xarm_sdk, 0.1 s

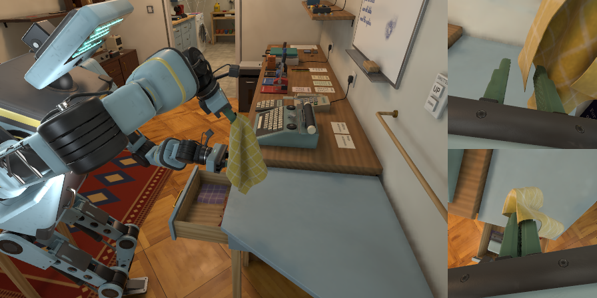R 603 -60 1122, 55 17 -82, 18 -98 -8, 2. L 637 -22 941, 95 -30 -8, -30 -95 0, 31. Base. Camera 546 -725 1459, 3 84 -55, 100 -5 -4
right.set_servo_cartesian([602.9, -59.6, 1121.9, -174.2, -34.9, 7.0])
right.set_gripper_position(14)
left.set_servo_cartesian([636.5, -22.4, 940.8, 177.8, -85.2, -15.4])
left.set_gripper_position(241)
base.move(0.0, 0.0, 0.0)

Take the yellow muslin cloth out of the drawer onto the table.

right.set_gripper_position(19)
left.set_servo_cartesian([637.5, -22.4, 938.8, 177.7, -85.2, -15.3])
base.move(0.1, 0.0, 0.0)
